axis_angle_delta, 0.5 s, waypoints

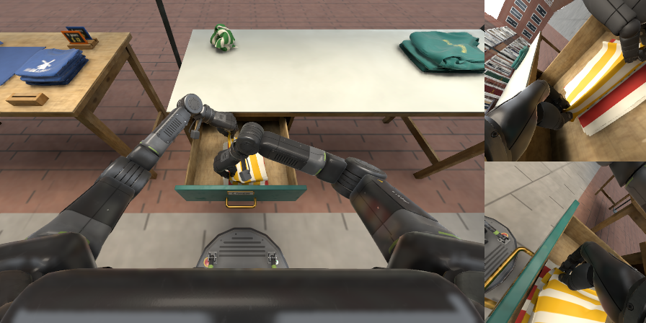R 383 51 722, 0 -15 -99, 0 99 -15, 0, tips 14 38 125, 21 51 126, 4 53 126, -12 47 121, -28 49 110. L 577 52 723, 16 -15 -98, 2 99 -15, 0, tips 15 -37 124, 21 -51 126, 2 -48 126, -12 -47 122, -28 -49 109. Base. Head 0 54. Camera 118 1 1293, 50 0 -87, 0 -100 0

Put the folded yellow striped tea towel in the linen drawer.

right position: 0.0 2.4 -2.8; rotation: -0.99 -0.10 0.01 2.5; gripper: 0.1; thumb: 0.5 3.2 -1.6; index: -0.2 -1.8 -0.9; middle: 0.1 -1.1 -0.5; ring: 0.0 0.0 0.0; little: 0.0 0.1 0.0
left position: 0.0 2.3 -2.8; rotation: -0.99 0.06 -0.15 2.7; thumb: 0.3 -3.2 -1.5; index: -0.2 1.9 -0.9; middle: 0.3 0.9 -0.6; little: 0.0 0.0 0.0
base: 0.0 0.0 0.0
head: -0.1 0.0
